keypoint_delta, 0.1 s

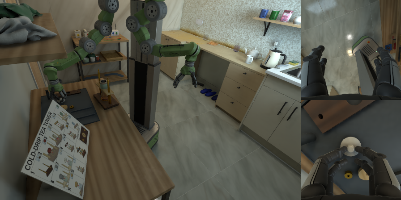R -647 758 1028, 0 100 0, 100 0 4, 18, tips 19 -16 147, 18 18 146, -18 17 146, -18 -17 146. L 280 554 1009, 0 100 0, -99 0 -16, 126, tips 18 74 147, 18 -74 147, -18 -74 147, -18 74 147. Base. Camera 791, 4 57 82, 100 -7 0

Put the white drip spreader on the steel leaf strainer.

R500501500507501501496501500t500500499i500497500m500496500r500504500 L500500500 B500500500
